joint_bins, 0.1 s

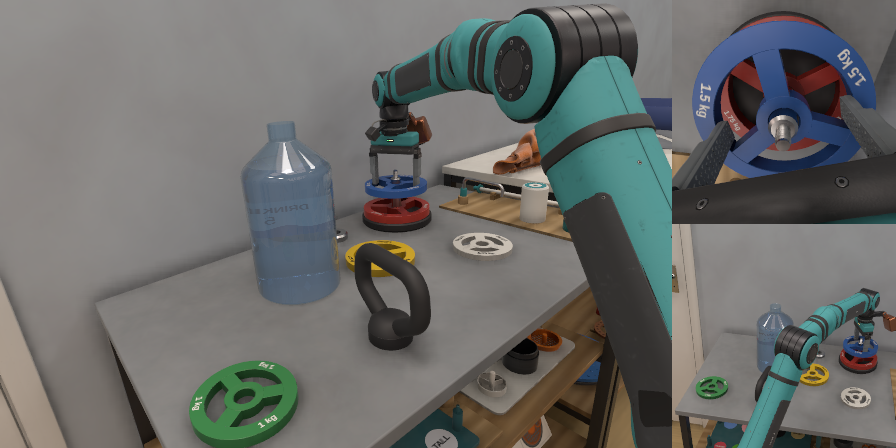R joints 1 32 67 0 81 43, 968 -21 108, 0 0 -100, 70 72 0, 101. Base. Camera -13 358 394, 91 -20 -35, -24 -97 -7

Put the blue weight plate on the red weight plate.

128 128 130 128 125 128 255 128 128 128
